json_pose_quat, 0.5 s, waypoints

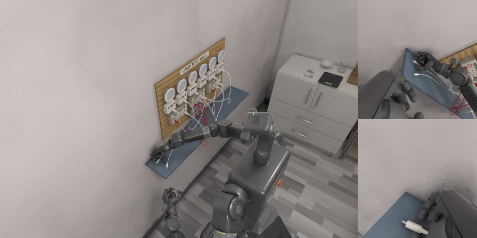R 600 65 877, -8 42 -90, 98 20 1, 11, tips 18 29 107, 17 67 109, 6 43 74, -10 40 66, -21 40 60. L 317 199 1008, 7 -100 -6, -94 -8 33, 9, tips 17 -30 106, 17 -64 108, 6 -43 74, -10 -40 66, -21 -38 59. Base. Camera -169 691 2149, 49 -55 -68, -78 -63 -5
{"right": {"position": [0.600, 0.065, 0.877], "rotation": [0.169, -0.617, -0.755, -0.142], "gripper": 0.011, "thumb": [0.018, 0.029, 0.107], "index": [0.017, 0.067, 0.109], "middle": [0.006, 0.043, 0.074], "ring": [-0.010, 0.040, 0.066], "little": [-0.021, 0.040, 0.060]}, "left": {"position": [0.317, 0.199, 1.008], "rotation": [0.546, 0.605, -0.402, 0.417], "gripper": 0.009, "thumb": [0.017, -0.030, 0.106], "index": [0.017, -0.064, 0.108], "middle": [0.006, -0.043, 0.074], "ring": [-0.010, -0.040, 0.066], "little": [-0.021, -0.038, 0.059]}, "base": [0.000, 0.000, 0.000]}

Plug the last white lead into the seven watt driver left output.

{"right": {"position": [0.599, 0.066, 0.871], "rotation": [0.157, -0.614, -0.758, -0.155], "gripper": 0.012, "thumb": [0.017, 0.027, 0.108], "middle": [0.006, 0.043, 0.073], "ring": [-0.010, 0.040, 0.065], "little": [-0.021, 0.039, 0.059]}, "left": {"position": [0.317, 0.199, 1.009], "rotation": [0.546, 0.608, -0.400, 0.415], "thumb": [0.017, -0.031, 0.106], "index": [0.018, -0.065, 0.108], "middle": [0.006, -0.044, 0.073], "little": [-0.021, -0.039, 0.059]}, "base": [0.000, 0.001, 0.000]}
